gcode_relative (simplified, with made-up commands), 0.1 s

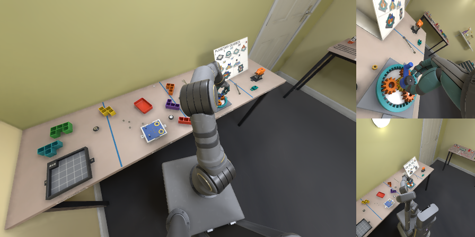R 477 -230 74, 0 0 -100, 3 -100 0, 32, tips 12 17 105, 20 61 106, 5 62 106. Base. Camera 10 143 587, 55 -13 -82, -23 -97 0

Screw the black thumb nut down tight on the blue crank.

G91 G1 X0.0 Y0.0 Z0.0 A-0.1 B0.1 C9.6 S31.6
